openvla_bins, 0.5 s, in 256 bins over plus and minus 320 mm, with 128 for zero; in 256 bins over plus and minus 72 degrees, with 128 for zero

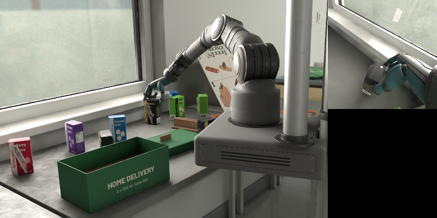R -44 -27 1554, -16 97 -15, -88 -7 47, 38, tips 13 4 104, 13 73 105, 5 37 62. Base. Camera 408, -4 -97 -23

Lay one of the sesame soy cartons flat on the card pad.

127 128 126 134 128 125 61 128 136 127 129 120 127 128 128 127 128 128 128
